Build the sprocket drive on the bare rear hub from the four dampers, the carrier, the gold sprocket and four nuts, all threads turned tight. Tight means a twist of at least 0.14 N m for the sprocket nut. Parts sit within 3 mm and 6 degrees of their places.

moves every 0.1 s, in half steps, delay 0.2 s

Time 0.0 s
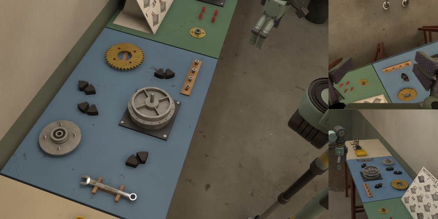C552 R596662454500600500436500423120e677638440

hold
B503501506
B510502520
B519505538
B527507551
B530508557
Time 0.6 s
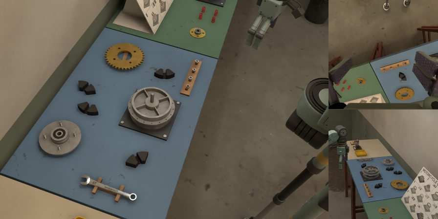C552 R587662452499600500440500420120e669638442

B528508553
B520506541
B510503521
hold
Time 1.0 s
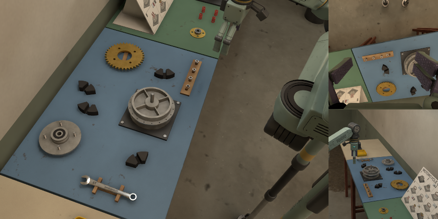C552 R560662444500600500453500412120e643638446

hold
hold
hold
hold
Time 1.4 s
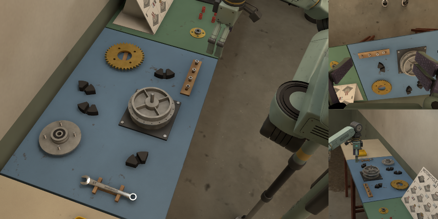C552 R560662443500600500454500411120e642638446

R492504506500518500500
R479512513500540500500
R466530520500566500500e487482499
R459548527500582500460e479492507
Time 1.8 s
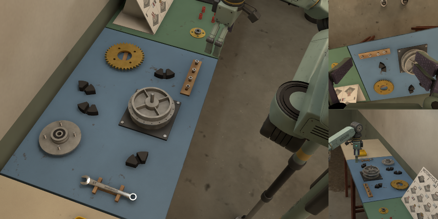C552 R558663444500600500442500418120e641636446

R454560530500592500460e473506519
R451562530501594501460e469512523
R451562530501596501460e469502517
R451562530501596501460e465512522
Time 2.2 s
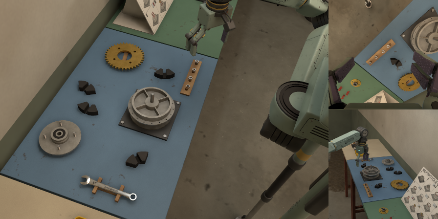C552 R548674450500600500405500468107e636636449

R451562530501596501460e462512522
R451562530501596501465e461510520
R452560529501594501500e461520523
R452562529501596501500e458520523
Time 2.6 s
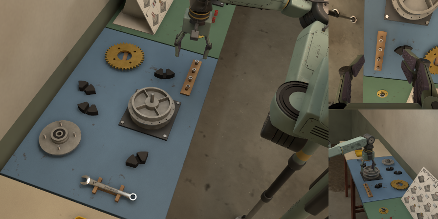C552 R538687456501600500407501535071e628637453

R451564530500596503500e459522522
R454560530501594501500e458532523
R454558527501590501500e459532522
R459552524501580501500
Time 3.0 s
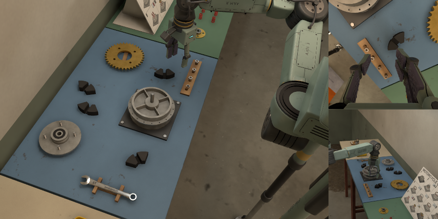C552 R529700462500600500451501587054e618643457

R468540519501564501500
R478528514501544501500
R489514506501522501500
R497504503
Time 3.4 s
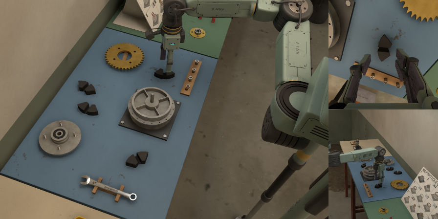C552 R522709466500600500495500600054e611645460

hold
hold
R500520500500498500492
R499538499
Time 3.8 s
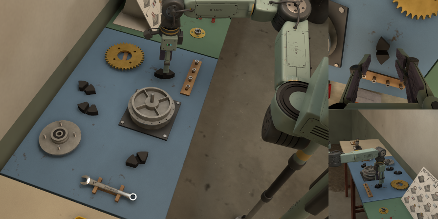C552 R521709467500600500498500600054e611645460

R500542497
R501532499
R500518500
R500506500
